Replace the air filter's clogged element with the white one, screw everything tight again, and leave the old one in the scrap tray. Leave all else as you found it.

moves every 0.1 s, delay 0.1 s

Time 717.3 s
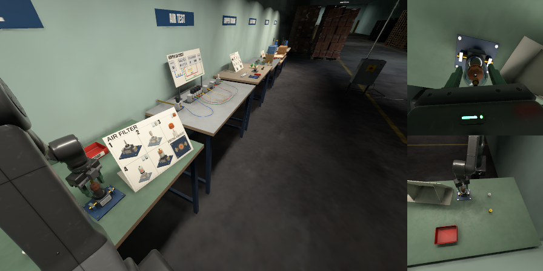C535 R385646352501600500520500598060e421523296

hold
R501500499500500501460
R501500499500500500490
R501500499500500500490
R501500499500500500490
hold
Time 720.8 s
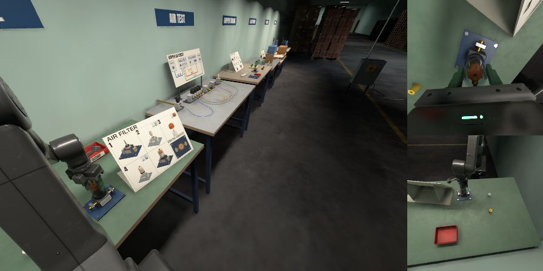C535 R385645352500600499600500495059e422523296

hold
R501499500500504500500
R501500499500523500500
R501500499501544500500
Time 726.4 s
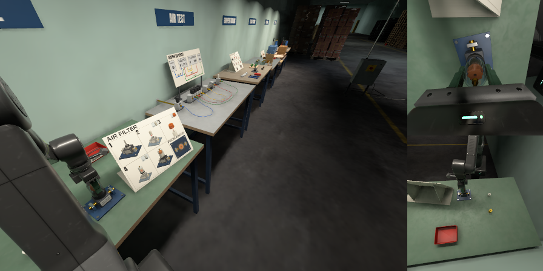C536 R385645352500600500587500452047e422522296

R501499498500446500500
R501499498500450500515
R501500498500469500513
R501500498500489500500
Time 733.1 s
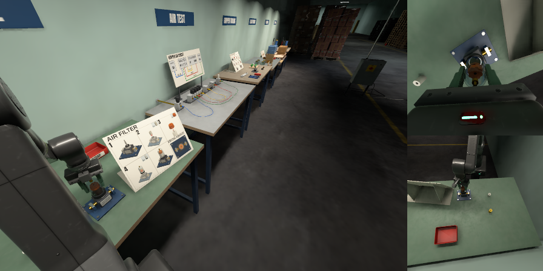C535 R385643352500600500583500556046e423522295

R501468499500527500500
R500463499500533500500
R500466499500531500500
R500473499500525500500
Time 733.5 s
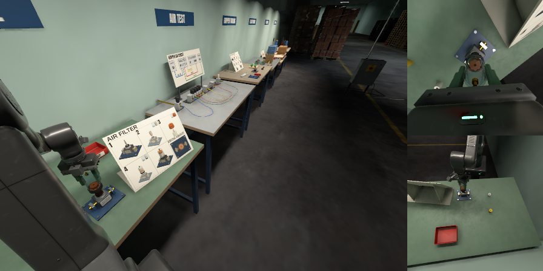C535 R385630352500600500599500517046e429518289

R500485499500514500500
hold
hold
hold
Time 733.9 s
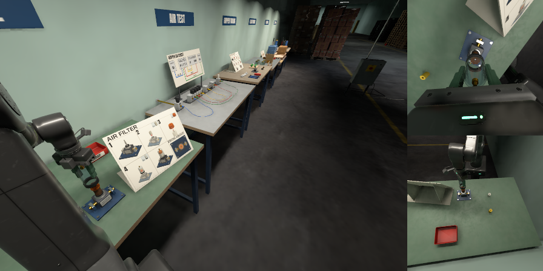C535 R384624352500600500600500499046e431517288

hold
R494492500500513500500
R485485501500526500500
R471488502500536500500
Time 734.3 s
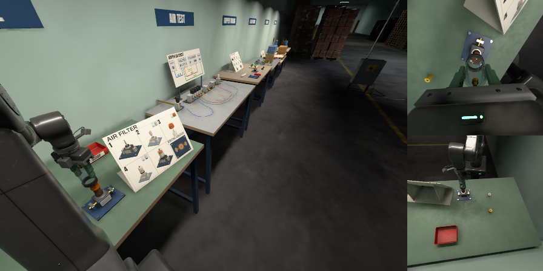C535 R381621352500600500598500481046e430518288

R459497501500542500500
R454507495500545500500
R457515486500546500500
R466523477500543500500
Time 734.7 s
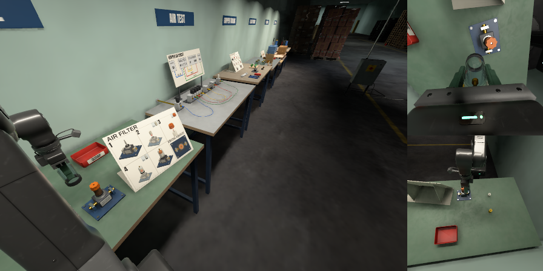C535 R363624350501600500565499424046e419522290

R474530470500540501500
R480535468500537501500
R484538470500536500500
R489542478500534500500
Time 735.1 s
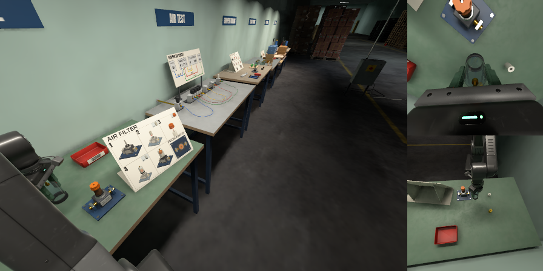C535 R353639337501600500514500401046e410525289

R494545487500531501500
R498540494500526501500
R501531498500519500500
R502519499500512500500
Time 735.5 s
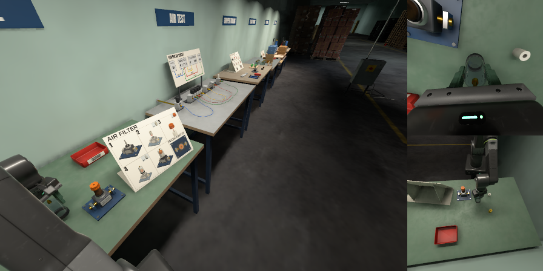C535 R351656334500600500475500403046e401532292

R501511500500507501500
R501504500
R501501500500501500500
hold
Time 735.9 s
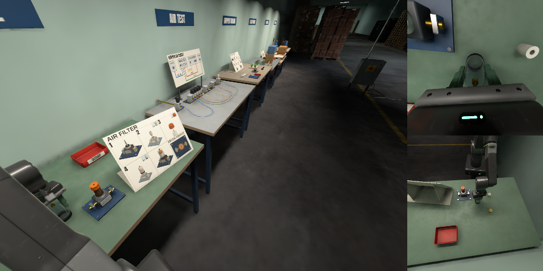C535 R351659334499600500469500405046e399533292

hold
R501501500500500500518
hold
hold
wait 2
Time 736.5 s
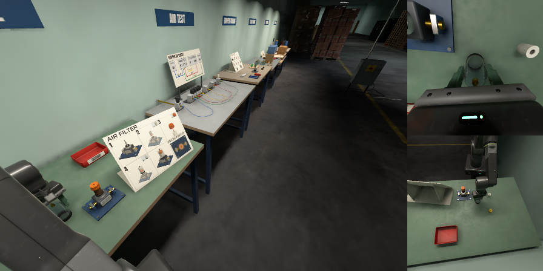C535 R351660334500600500468500405064e399533293

hold
hold
R501499499
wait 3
R501489500500512500500
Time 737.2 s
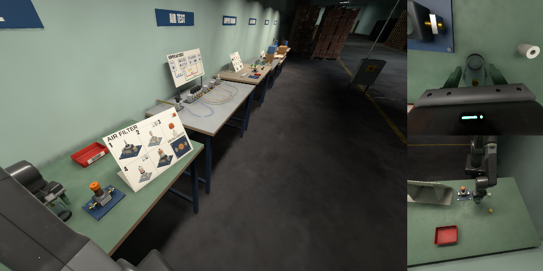C535 R351660334500600500469500405064e399533292

R501478500500526500500
R501469500500538500500
R501464500500546500500
R503463501500550500500
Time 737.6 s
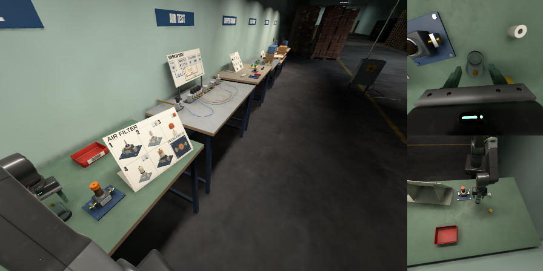C535 R351650334500600500431500427064e403529290

R506466502500551500500
R513475506500551500500
R520483510500551500500
R526491513500551500500
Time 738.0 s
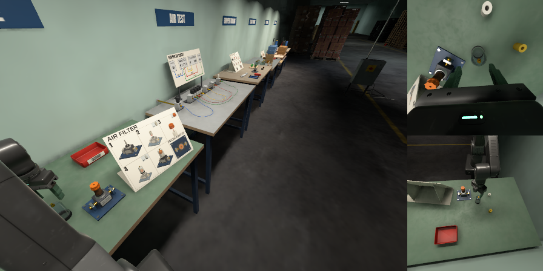C535 R355637336500600500400500495064e412524287

R530495515500551500500
R532497516500551500500
R532496515500550500490
R531496515500550500500
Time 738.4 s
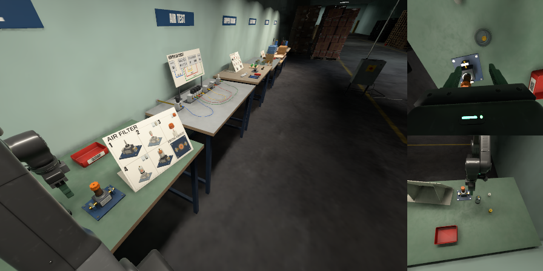C535 R368635343500600500425500566064e419521289

R531496515500550500500
R529497514500548500500
R526497513500543499500
R520498510500532499500
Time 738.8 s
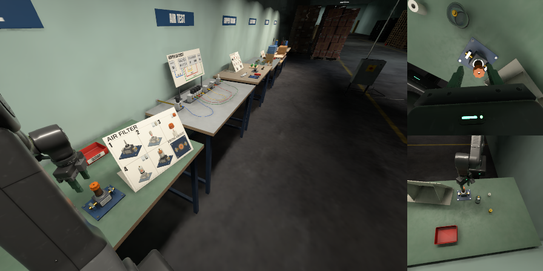C535 R381633350500600500496500600054e426519291

R513498506501520500500
R506499502501510500500
R502499500
hold
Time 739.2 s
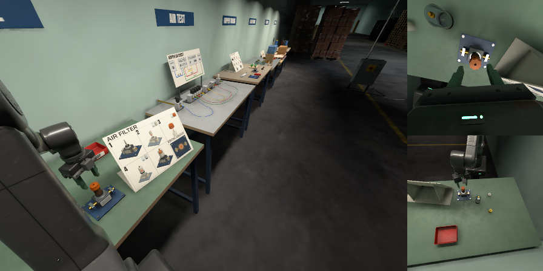C535 R385633352500600500515500599054e427519291

hold
hold
R500508499500498500500
R500516499500497500500
R500518500
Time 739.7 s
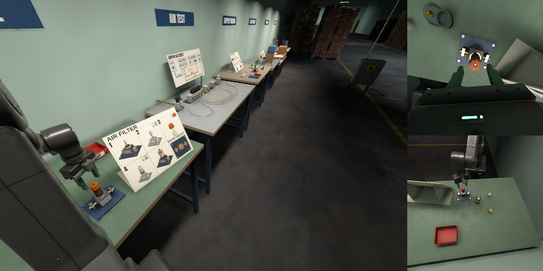C535 R384636352500600500513500599054e425520292

R501516499500498500500
R501511499
R501506499500499500500
hold
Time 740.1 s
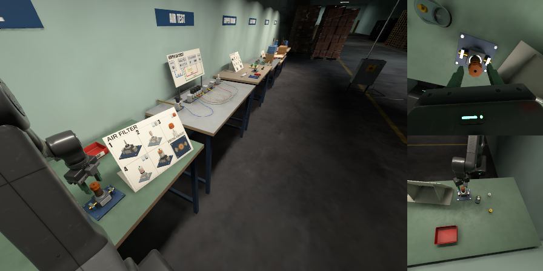C535 R385641352500600500511500599054e423521294

hold
R500499500500500500460
R500500500500500500460
R501500499500500500460
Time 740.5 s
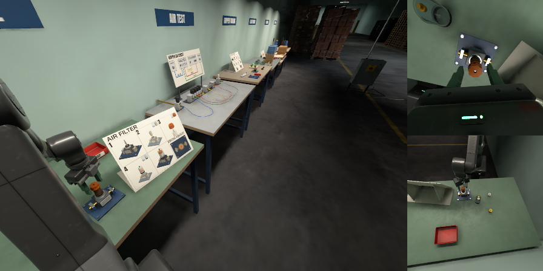C535 R385642352501600500511500599054e423522295

hold
R501499499500500501462
hold
hold
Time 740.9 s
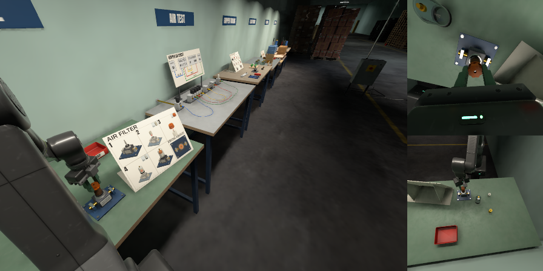C535 R385642352500600500511500599031e423522295

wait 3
R500499499500478500500
R500499499500456500500
R500499499500447500500
R500499499500447500500
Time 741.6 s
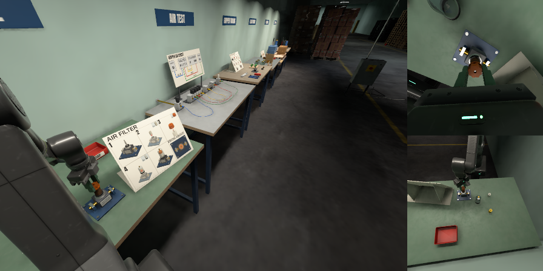C535 R385642352500600500479500598031e423522295

R500499499500447500500
R500499499500447500500
R500499499500447500500
R500499499500447500500
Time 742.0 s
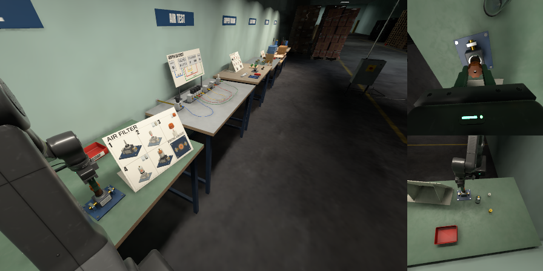C535 R385642352500600500410500544031e423522295

R500499499500448500500
R500499499500448500500
R500499499500447500500
R500499499500447500500
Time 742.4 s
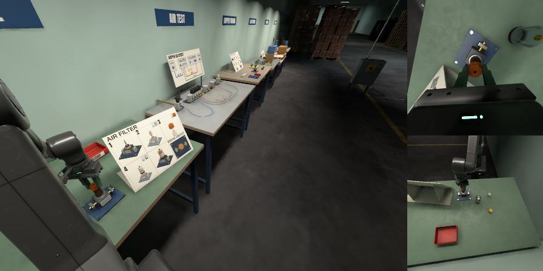C535 R385642352500600500403500477031e423522295

R500499499500447500500
R500499499500447500500
R500499499500447500500
R500499499500447500500
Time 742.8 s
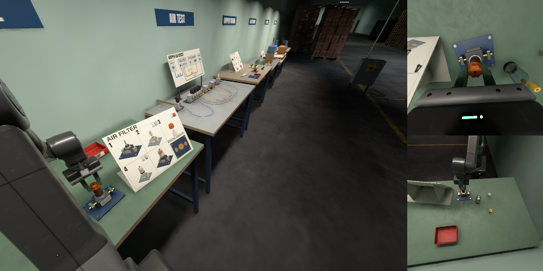C535 R385642352500600500458500409031e423521294

R500499499500448500500
R500499499500448500500
R500499499500447500500
R500499499500447500500
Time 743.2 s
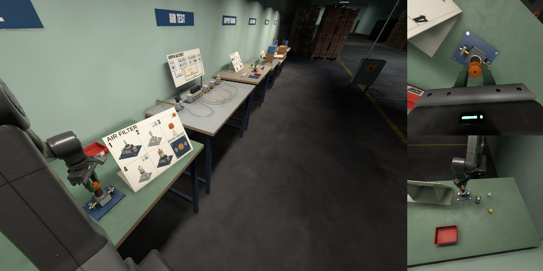C535 R385642352500600500535500406031e423521294

R500499499500447500500
R500499499500447500500
R500499499500448500500
R500499499500448500500
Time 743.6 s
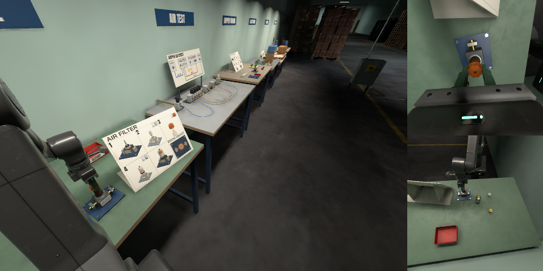C535 R385642352500600500587500450031e423521294

R500499499500447500500
R500499499500450500515
R500499499500469500512
hold
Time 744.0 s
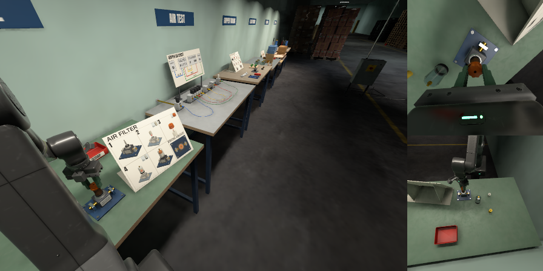C535 R385642352500600500597500525031e423521295

hold
R501499499500500500500
hold
R501499499500504500500
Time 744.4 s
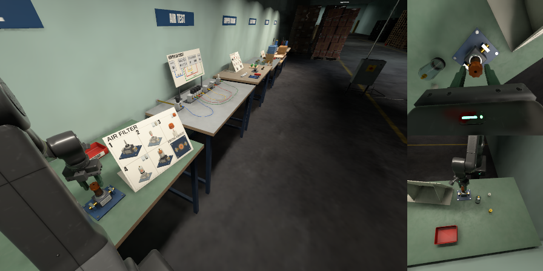C535 R385642352500600500594500534043e423521295

R501500499500523500500
R501500499500544500500
R501499499500554500500
R500499499500555500500
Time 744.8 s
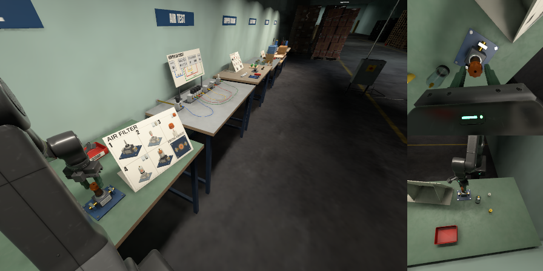C535 R385642352500600500600500501043e423521295

R500499499500555500500
R501500500500555500500
R501500500500556500500
R501499499500556500500
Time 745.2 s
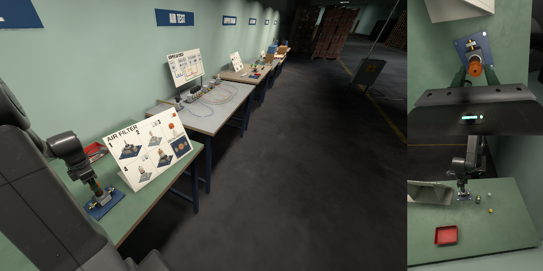C535 R385642352500600500568500427043e423521295

R500499499500555500500
R500499499500555500500
R500500499500555500500
R501499499500555500500
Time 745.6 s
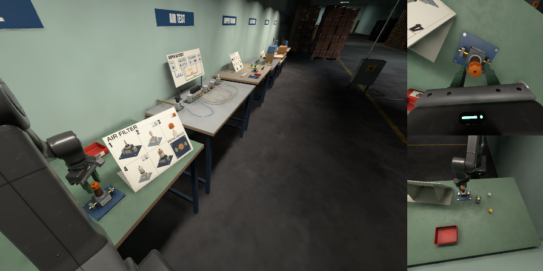C535 R384642352500600500481500402043e423521294

R501499499500555500500
R501499500500556500500
R501500500500556500500
R501500499500555500500
